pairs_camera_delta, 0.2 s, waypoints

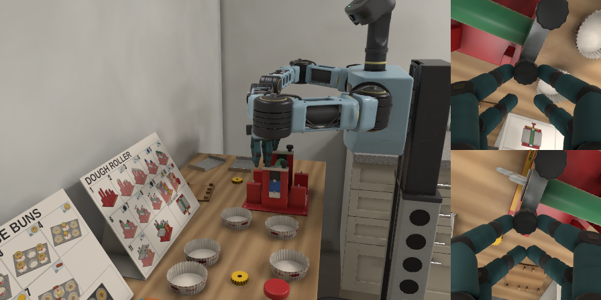R 163 -19 1406, 2 95 32, 10 31 -94, 19, tips 19 -18 131, 19 17 131, -19 8 128, -19 -7 127. L 118 35 1250, 2 95 32, 10 31 -94, 21, tips 19 18 131, 19 -19 132, -19 -17 131, -19 17 131. Base. Camera 612, -2 -95 -32

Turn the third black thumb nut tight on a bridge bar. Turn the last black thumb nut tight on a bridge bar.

R: position x=+9 y=-5 z=+16 rotation rx=+1.3 ry=+58.1 rz=+19.4 grip=-15 thumb thumb_x=+0 thumb_y=+6 thumb_z=-1 index index_x=+0 index_y=-8 index_z=-3 middle middle_x=+0 middle_y=+4 middle_z=+1 ring ring_x=+0 ring_y=-4 ring_z=+1 | L: position x=+9 y=-6 z=+17 rotation rx=+1.5 ry=+57.7 rz=+19.7 grip=-15 thumb thumb_x=+0 thumb_y=-4 thumb_z=-1 index index_x=+0 index_y=+7 index_z=-2 middle middle_x=+0 middle_y=+0 middle_z=+0 | base forward=+0 left=+0 turn_left=+0.1
